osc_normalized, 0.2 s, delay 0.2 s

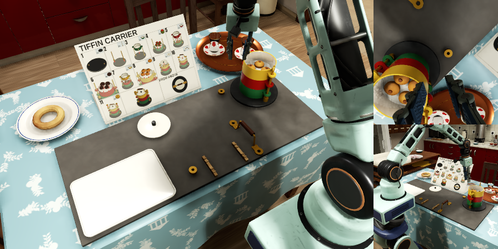R 620 -176 221, 14 -12 -98, 56 83 -2, 36. Base. Camera -45 368 829, 58 -29 -76, -47 -88 -2

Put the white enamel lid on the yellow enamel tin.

[0.008, 0.347, -0.054, 0.011, 0.041, 0.143, 0.48, 0.000, 0.000, 0.000]
